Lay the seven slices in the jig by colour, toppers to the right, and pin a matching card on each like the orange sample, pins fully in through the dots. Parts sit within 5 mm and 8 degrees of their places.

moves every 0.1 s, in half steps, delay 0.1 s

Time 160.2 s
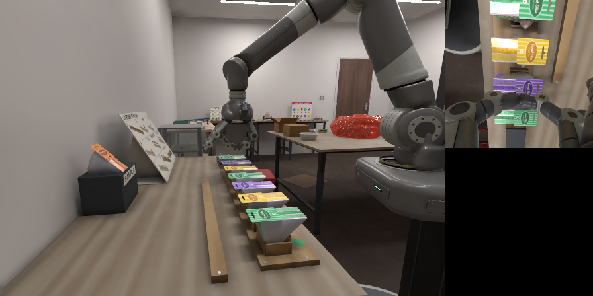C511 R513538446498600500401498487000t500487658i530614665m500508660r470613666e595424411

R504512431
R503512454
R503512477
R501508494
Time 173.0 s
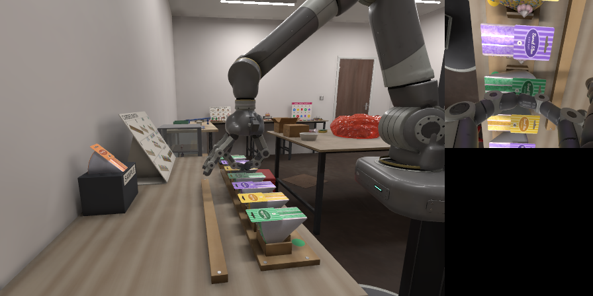C511 R516546412498600500401498487000t500486658i530613666m500507661r470613666e599422402

R500506500
R500502500
hold
hold
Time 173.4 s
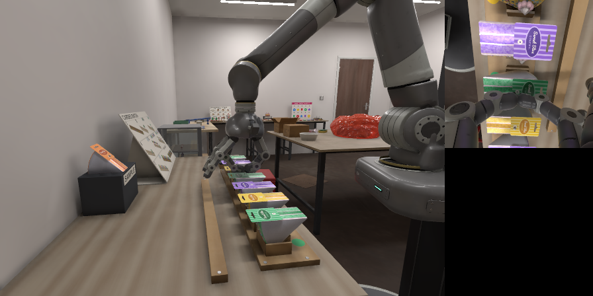C511 R516547412498600500401498487000t500486658i530613666m500507661r470613666e598422403

R500504500
R500508500
R500510500
R500510500
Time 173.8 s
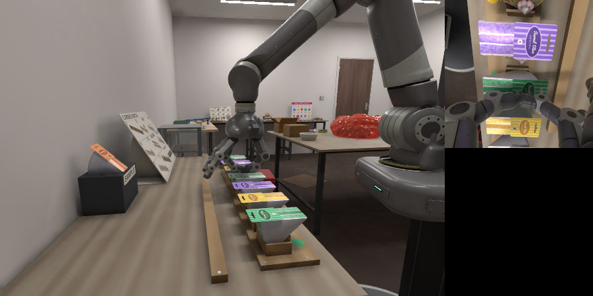C511 R516548412498600500401498487000t500486658i530613666m500507661r470613666e598422403

R500508500
hold
R500500500
R500498500
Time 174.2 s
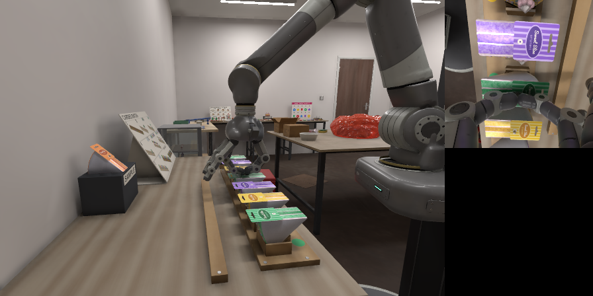C511 R516549412498600500401498487000t500486658i530613666m500507661r470613666e597423403

hold
hold
Rt500501500m500498499
Rt500501500m500499500
Rt500499500m500501500
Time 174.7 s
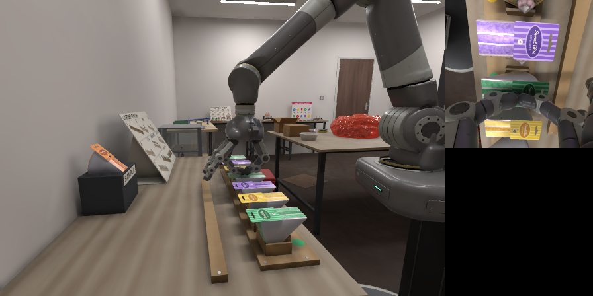C511 R516549412498600500401498487000t500486658i530613666m500507661r470613666e597423403

Rt500497500m500503500
Rt500493500i500505496m500510499r500505496
Rt500495499i500508494r500509494
Ri500509493m500506500r500509493
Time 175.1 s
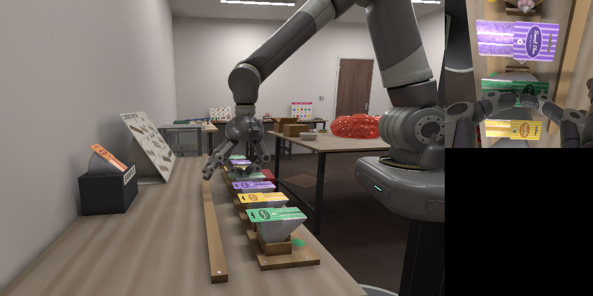C511 R516549412498600500401498487007t500482659i530615664m500513660r470615664e597423403

Ri500507495r500506495
R499494506r500503497
R499480521i500502498r500503497
R496472544
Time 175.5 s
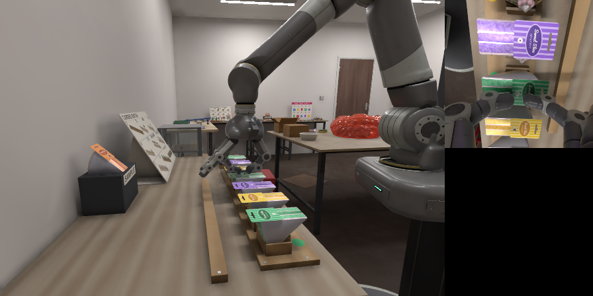C511 R516548413498600500401498487013t500481657i530624657m500517660r470620661e598423403

R495478573i500501499r500503497
R492488593r500503497
R490496601i500503497r500506494
R491500605i500503497
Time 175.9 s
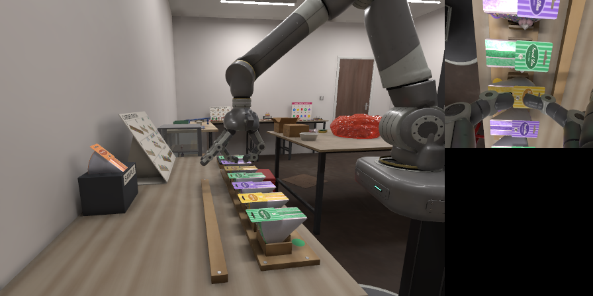C511 R515544430498600500401498487013t500481657i530623659m500517660r470618663e598423406

R492502603i500503497
R492502603i500504496
R492504603e466520531
R491504605
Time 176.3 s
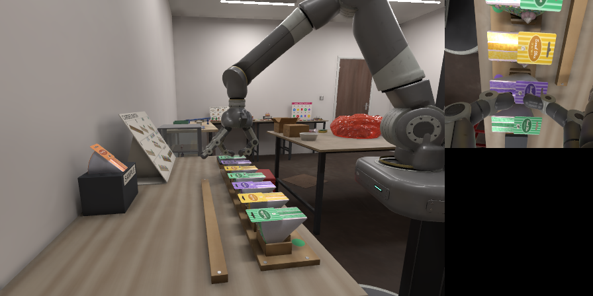C511 R513544450499600499401499487013t500481657i530622660m500517660r470619662e591426413

R490504603i500503497
R493504605
R492504603
R490504603
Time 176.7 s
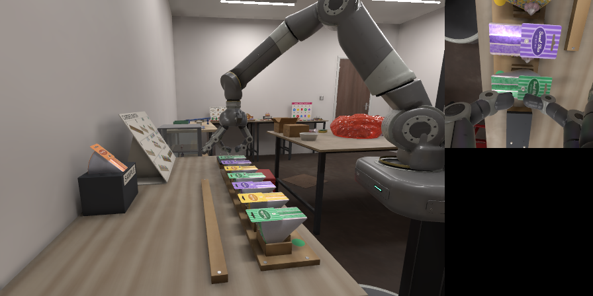C511 R511545476499600499401499487013t500481657i530621660m500517660r470619662e584432422

R492504603i500503497
R493506605
R493510605
R491518599i500503497
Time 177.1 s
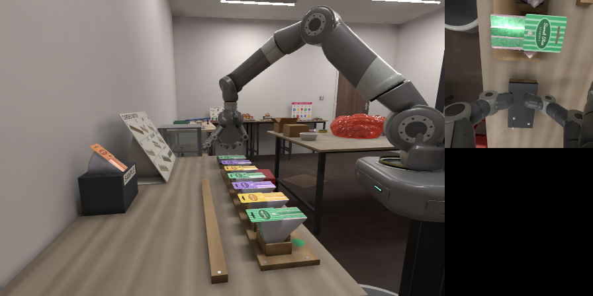C511 R509546500499600499401499487013t500481657i530620661m500517660r470619662e577440435

R491524591
R494530576i500503497
R496532550i500503497
R498526525i500503497
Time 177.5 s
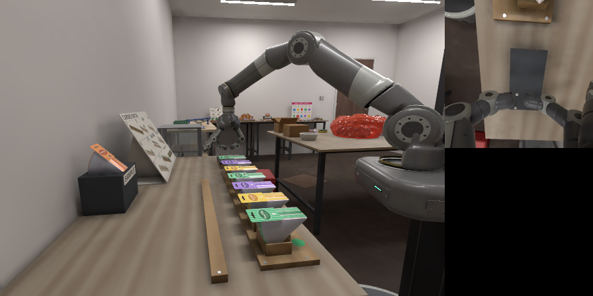C511 R508552518499600499401499487013t500481657i530618663m500517660r470619662e572452447

R498516509i500503497
R500508502
Ri500505496
hold
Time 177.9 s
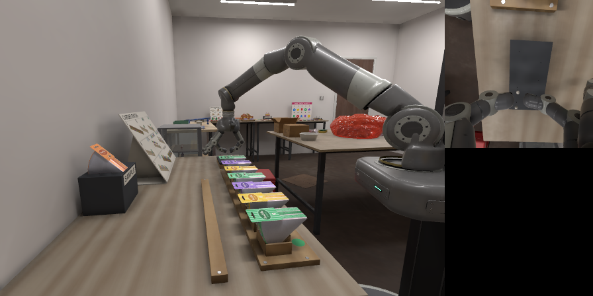C511 R508556521499600500401499487013t500481657i530616665m500517660r470619662e571456450

Ri500506495
Ri500505496
R498502500i500504496
R498508500
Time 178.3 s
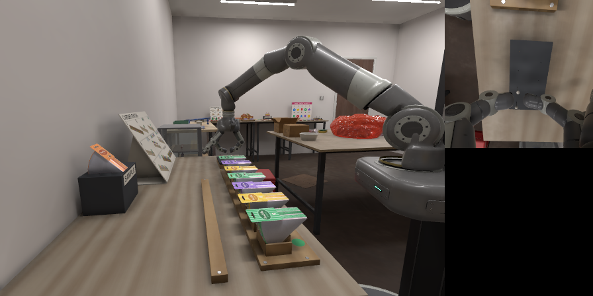C511 R508556521498600500401498487013t500481657i530622659m500517660r470619662e571456450

R500514498
R501516498
R500512500
hold
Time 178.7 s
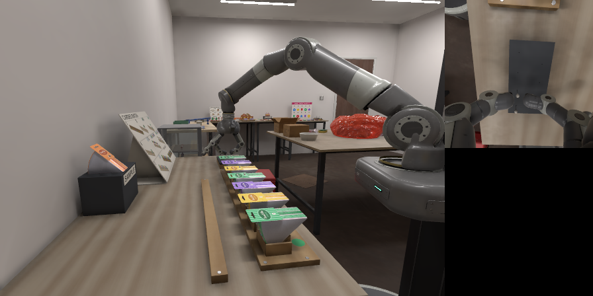C511 R507558520498600500401498487013t500481657i530624657m500517660r470619662e570456450

R500502500
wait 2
Rt500505501m500495500
hold
Rt500505500m500495500
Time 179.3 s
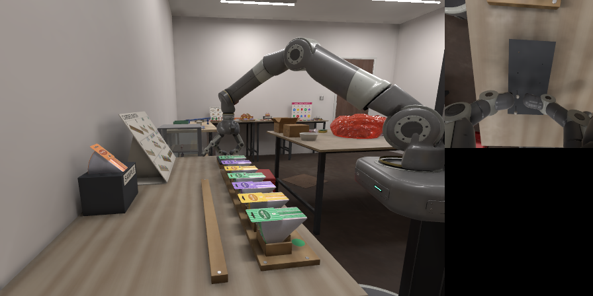C511 R507559520498600500401498487011t500481658i530624657m500516660r470619662e570457451

Rt500504500m500495500
Rt500504500m500495500
Rt500504500m500495500
R500490500t500505500
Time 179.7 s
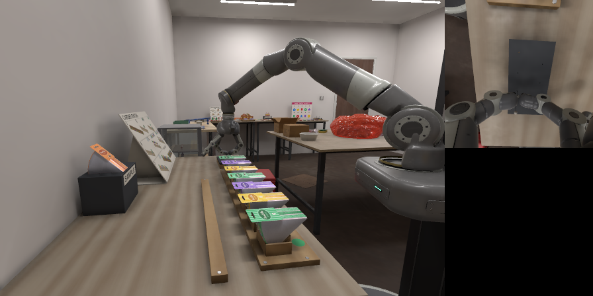C511 R507559520498600500401498487000t500487658i530624657m500509660r470619662e570457451

R500468500t500500499i500498502m500497498r500504496
R502444491t500500498i500495505r500502498
R503430468i500493506r500501499
R504432441r500501499
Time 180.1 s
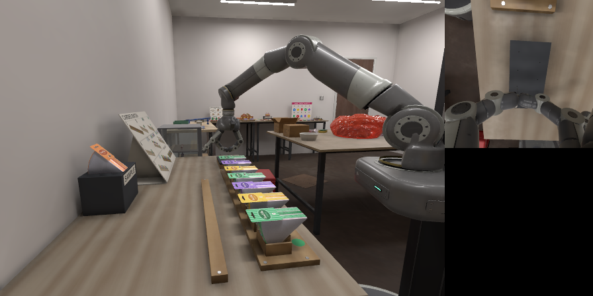C511 R507552520498600500401498487000t500487659i530623659m500508661r470618663e571454449

R507450418
R510468405i500497502
R510480399i500496502
R510486397
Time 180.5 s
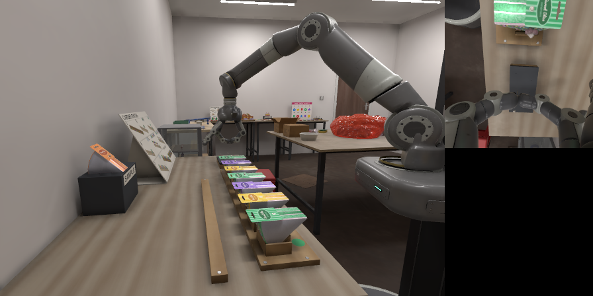C511 R509541503498600500401498487000t500487658i530616664m500508660r470615665e577441437

R510492397
R510496397
R509496395
R509496395
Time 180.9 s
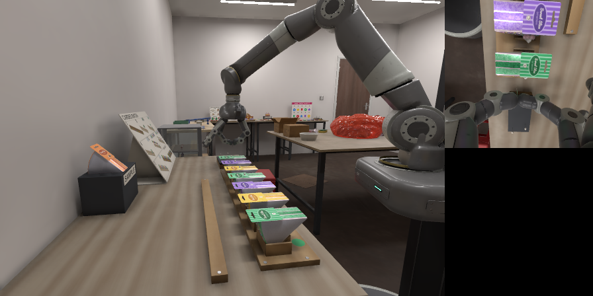C511 R511539480498600501401498487000t500487658i530613665m500508660r470615665e585432424

R510496397
R510496397
R510496397
R510496397
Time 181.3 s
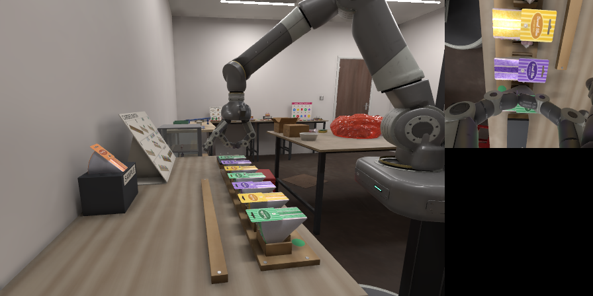C511 R513538457498600500401498487000t500487658i530613665m500508660r470615665e593426414

R510498397
R510498397
R509496395
R509496395
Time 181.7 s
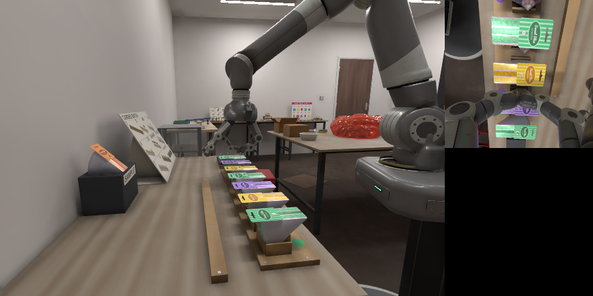C511 R515538437498600501401498487000t500487658i530613665m500508660r470615665e600422407

R510498397
R510500399
R508504399
R508508407
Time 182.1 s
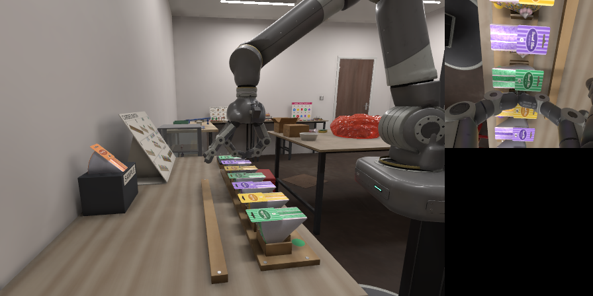C511 R518537410498600501401498487000t500487658i530613665m500508660r470615665e605420401

R508512422
R507514445
R503514470
R499510488
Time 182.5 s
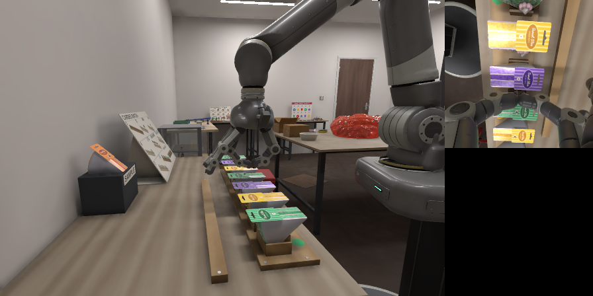C511 R519540393498600501401499487000t500487658i530613665m500508660r470615665e605420399

R499506496
hold
hold
R498506500
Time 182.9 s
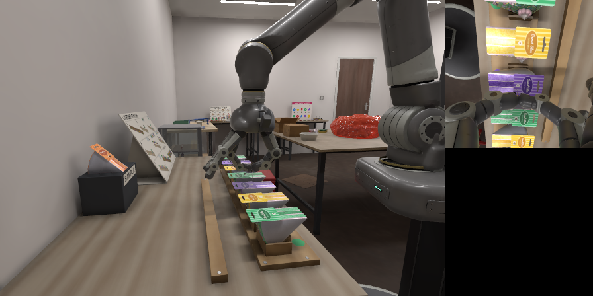C511 R519541391498600500401499487000t500487658i530613665m500508660r470615665e604421398

R496514501
R498514500
R500512500
R503510497
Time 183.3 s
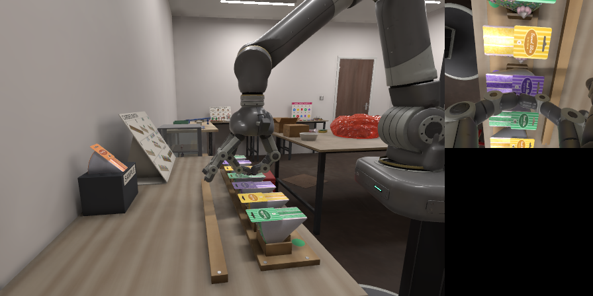C511 R519543391499600500401499487000t500487658i530613665m500508660r470615665e603421398

R505510495
R503508497
hold
hold
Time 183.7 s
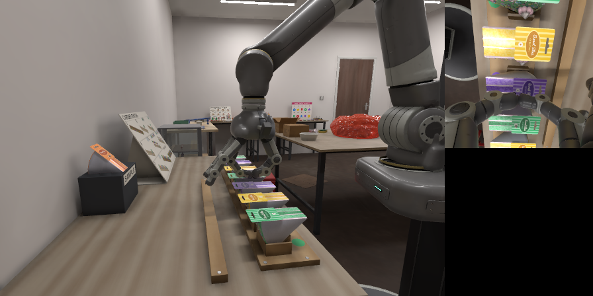C511 R519545391498600500401498487000t500487658i530613665m500508660r470615665e602421398

hold
R500508500
R500512500
R500510500
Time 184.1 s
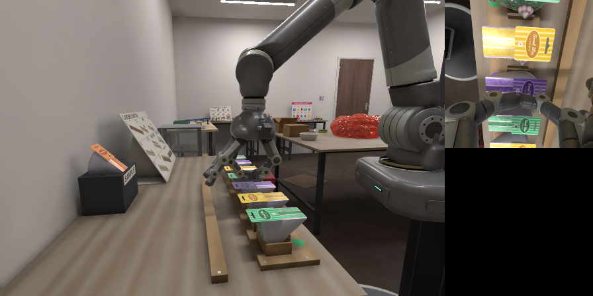C511 R519546391498600500401498487000t500487658i530613665m500508660r470615665e602421398

hold
hold
hold
R500504500
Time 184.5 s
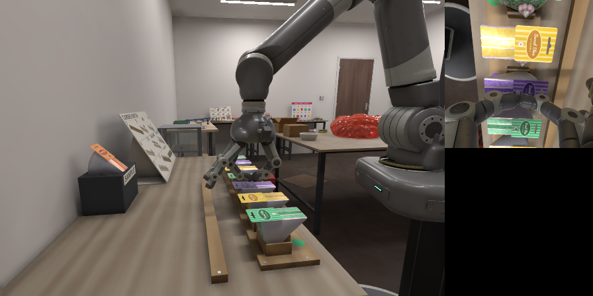C511 R519547391498600500401498487000t500487658i530613665m500508660r470615665e601421398

R500508500
R500512500
R500512500
hold
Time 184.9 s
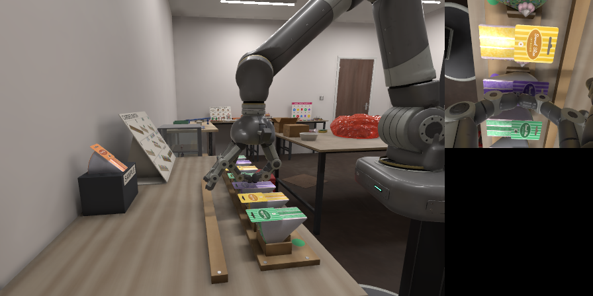C511 R519549391498600500401498487000t500487658i530613665m500508660r470615665e600422398

hold
hold
R500500500
R500498500
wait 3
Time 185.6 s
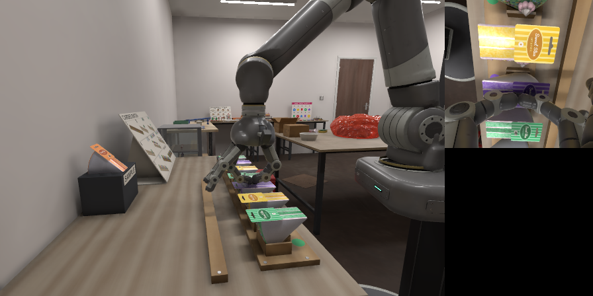C511 R519549391498600500401498487000t500487658i530613665m500508660r470615665e600422398

Rm500499500r500502499
Rt500499500m500499500r500501500
Rt500498500m500502500
Rt500497500m500503500
Rt500494500i500506496m500509500r500504497
Rt500496500i500508495r500507494
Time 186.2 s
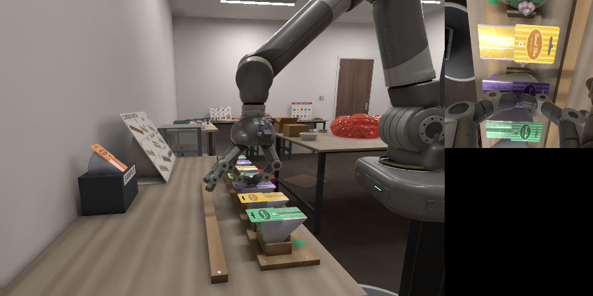C511 R519549391498600500401498487001t500485658i530613665m500509660r470615665e600422398

Ri500508495r500506495
Rt500499500i500505496m500502500r500505496
Ri500503497r500505496
Ri500503497r500505496
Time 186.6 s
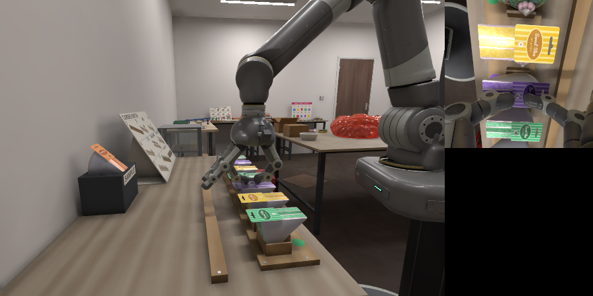C511 R519549391498600500401498487012t500481658i530622660m500517660r470619662e600422398

R498494511i500504496r500503497
R497486530i500505496
R491482556r500502498
R485486582i500503497
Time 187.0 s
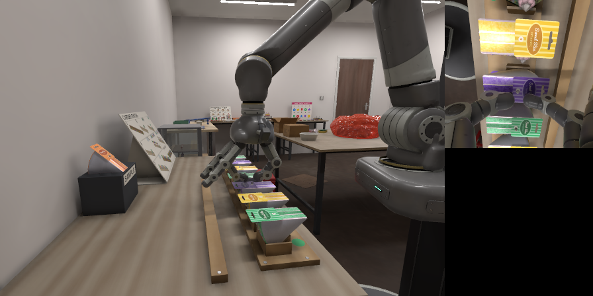C511 R519548394498600500401498487012t500481658i530622659m500517660r470623658e601422399

R483490599
R483494605
R483496607
R483498605
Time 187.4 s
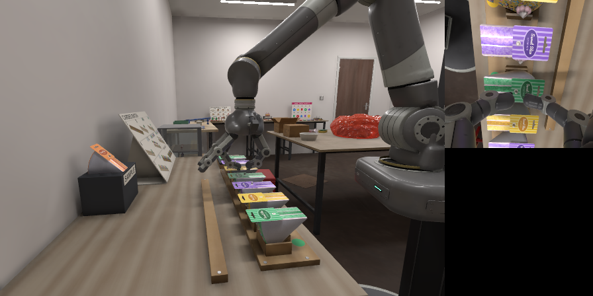C511 R515545414498600500401498487013t500481658i530625657m500517660r470625657e599422403

R483496605
R483496605
R483496605
R482496603
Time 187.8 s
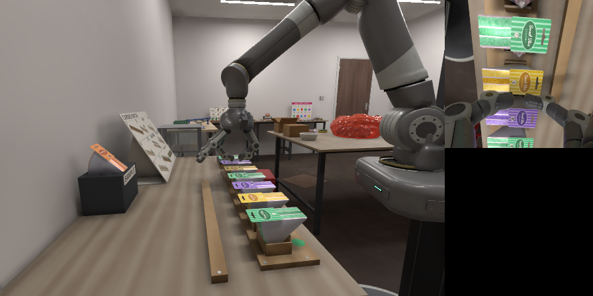C511 R512544438499600499401499487013t500481658i530625656m500517660r470625657e593425410

R482498603
R483498605
R483498605
R484496605
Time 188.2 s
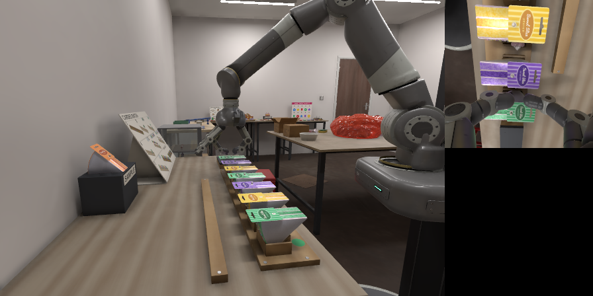C511 R508544461499600499401499487013t500481658i530625656m500517660r470625657e585430419

R484496605
R483496605
R483498605
R483502605
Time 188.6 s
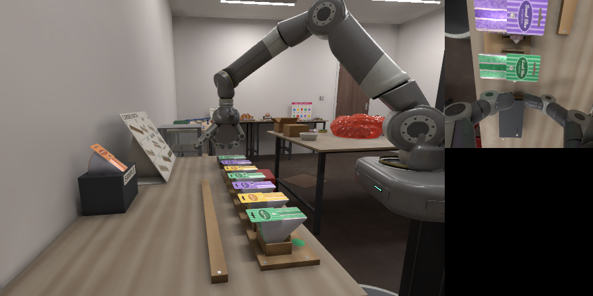C511 R504543485499600499401499487013t500481658i530625656m500517660r470625657e578437430

R482506603
R482512603
R483524599
R485538588
